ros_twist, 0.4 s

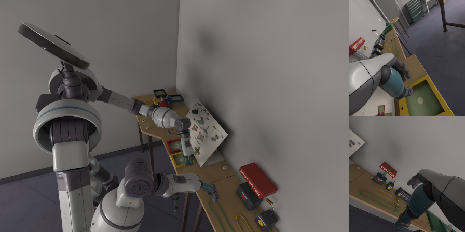R 396 -574 385, 27 -26 -93, 95 -11 30, 119, tips 21 -14 152, 30 130 154, 6 130 155. L 570 -172 51, 3 -2 -100, -1 100 -2, 27, tips 21 -34 154, 34 -82 155, 9 -81 155. Base. Camera 200 -827 1019, 30 72 -62, 93 -36 3

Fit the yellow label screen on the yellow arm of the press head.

right_twist: {linear: {x: 0.000, y: 0.000, z: 0.000}, angular: {x: 0.00, y: 0.00, z: 0.00}}
right_gripper: {position: 0.119}
right_thumb: {thumb_x: 0.000, thumb_y: 0.000, thumb_z: 0.000}
right_index: {index_x: 0.000, index_y: 0.000, index_z: 0.000}
right_middle: {middle_x: 0.000, middle_y: 0.000, middle_z: 0.000}
left_twist: {linear: {x: 0.001, y: 0.001, z: -0.065}, angular: {x: 0.04, y: 0.04, z: 0.00}}
left_gripper: {position: 0.027}
left_thumb: {thumb_x: 0.000, thumb_y: 0.000, thumb_z: 0.000}
left_index: {index_x: 0.000, index_y: 0.000, index_z: 0.000}
left_middle: {middle_x: 0.000, middle_y: 0.000, middle_z: 0.000}
cmd_vel: {linear: {x: 0.000, y: 0.000}, angular: {z: 0.000}}
